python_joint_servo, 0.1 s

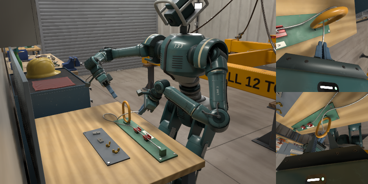R joints 80 45 -83 97 -61 78 72, 415 -105 157, -32 53 -79, -48 -81 -35, 36. L joints 30 33 -59 133 -136 74 46, 315 -11 70, 20 -59 -78, -55 -73 41, 4. Torso joints 431. Base. Camera 981 945 558, -54 -79 -31, -82 57 -2
right.servo_j([1.400, 0.794, -1.449, 1.698, -1.056, 1.368, 1.261])
right.gripper.move(0.036)
left.servo_j([0.526, 0.578, -1.025, 2.320, -2.381, 1.295, 0.806])
left.gripper.move(0.004)
torso.move(0.431)
base.move(0.000, 0.000, 0.000)

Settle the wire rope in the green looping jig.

right.servo_j([1.490, 0.677, -1.446, 1.685, -1.113, 1.502, 1.142])
left.servo_j([0.568, 0.697, -1.048, 2.386, -2.298, 1.306, 0.621])
left.gripper.move(0.000)
